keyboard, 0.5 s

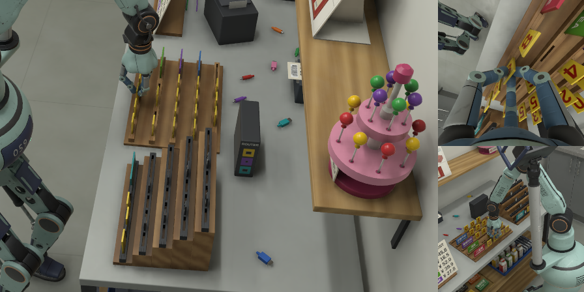R -87 1246 1344, 0 100 1, 100 0 -3, 6, tips 0 -14 147, 10 6 147, -7 4 147. Base. Camera 2132, 8 73 68, 99 -11 0

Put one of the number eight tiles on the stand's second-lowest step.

> d4 r77 s38 z24 thumb 0 25 -17 index -30 -17 -27 middle 27 -16 -27
